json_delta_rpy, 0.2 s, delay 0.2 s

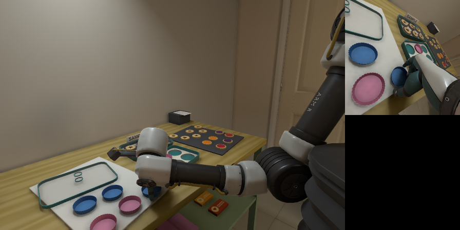R 465 -342 27, 0 0 -100, 11 -99 0, 51, tips 15 2 124, 15 92 125, 6 43 75, -10 40 66, -21 39 60. Base. Camera 384 191 411, 1 -97 -26, -100 0 -3

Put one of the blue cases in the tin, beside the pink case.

{"arm": {"grip": 0.44, "thumb": {"thumb_x": 0.0, "thumb_y": 6.7, "thumb_z": 0.0}, "index": {"index_x": -0.1, "index_y": -6.2, "index_z": 0.1}}}
